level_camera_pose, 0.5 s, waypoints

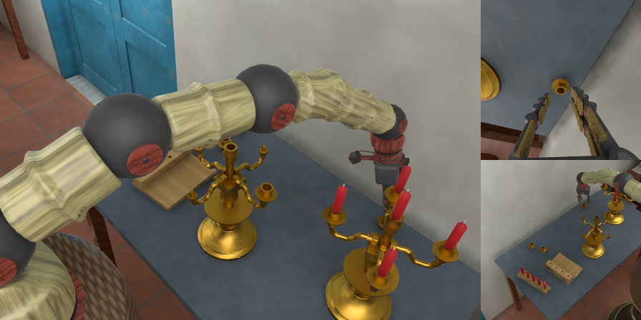R 433 883 748, 27 96 -11, 35 0 93, 47. Base. Camera 1700, 3 70 72, 100 -4 0
R608721437527596489535500593047 B500500500

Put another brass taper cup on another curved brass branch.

R608726437
